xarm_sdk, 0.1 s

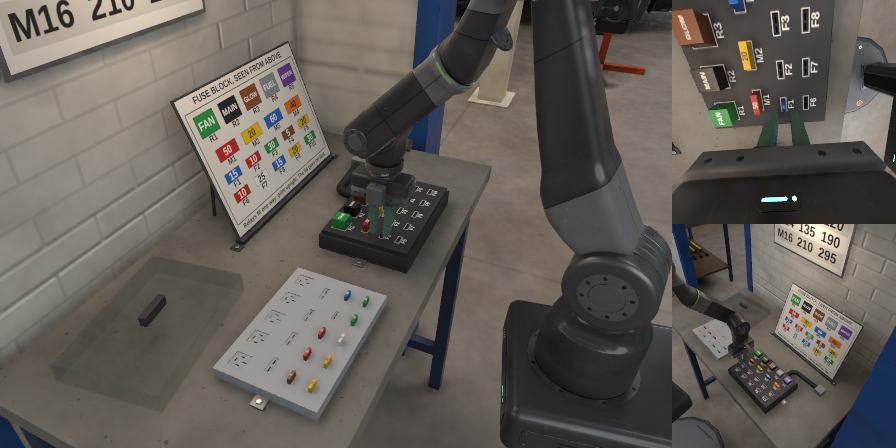R 426 -199 53, 0 0 -100, -98 18 0, 17. Base. Camera 279 631 653, 23 -79 -58, -96 -27 -1
arm.set_servo_cartesian([426.5, -199.0, 52.8, -179.8, 0.1, -100.5])
arm.set_gripper_position(131)
base.move(0.0, 0.0, 0.0)

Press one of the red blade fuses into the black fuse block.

arm.set_servo_cartesian([433.7, -152.8, 58.9, -179.8, 0.1, -100.4])
